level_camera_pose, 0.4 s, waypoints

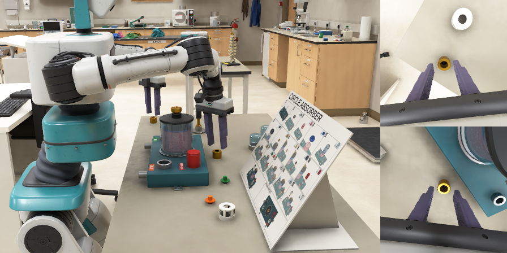R 88 453 1296, 9 99 10, -74 0 68, 45. L -174 455 1746, 0 100 0, 74 0 -68, 46. Base. Camera 506, 0 29 96, 100 1 0
R522613574509599510426500568045 L457614687500600500574500432046 B500500500

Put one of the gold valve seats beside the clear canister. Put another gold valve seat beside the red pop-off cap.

R522618574510599510426500568022 L457619686500600500574500432022
